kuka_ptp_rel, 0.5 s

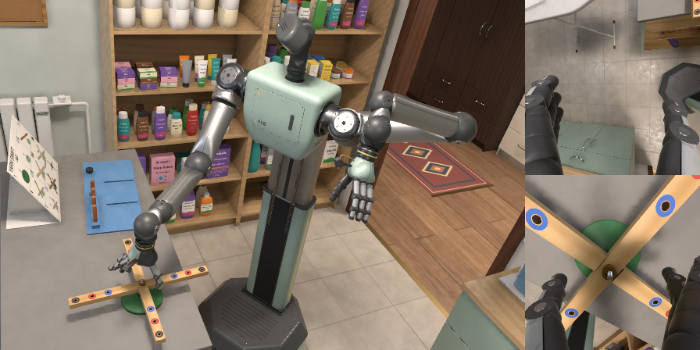R joints 39 -6 -15 55 3 -93 89, 667 -110 944, 3 -7 -100, 23 -97 7, 125, tips 0 -70 147, 23 100 131, 0 72 147, -23 98 133. L joints 39 111 2 144 -84 24 -168, 360 392 1350, 42 3 -91, -59 -75 -29, 126, tips 0 76 145, 23 -74 147, 0 -74 147, -23 -74 147. Torso joints 917. Base. Camera 1455 697 2151, -73 -39 -56, -55 82 14

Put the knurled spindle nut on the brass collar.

R: PTP_REL {A1 -2.74, A2 1.53, A3 0.01, A4 9.06, A5 0.22, A6 -3.53, A7 -0.69}
R: GRIP(110.5)
R: SET_thumb({thumb_x 0.0, thumb_y 11.2, thumb_z -0.6})
R: SET_index({index_x 0.0, index_y -0.4, index_z 1.3})
R: SET_middle({middle_x 0.0, middle_y -10.7, middle_z 0.4})
L: PTP_REL {A1 0.08, A2 0.05, A3 0.08, A4 0.11, A5 -0.01, A6 0.12, A7 0.10}
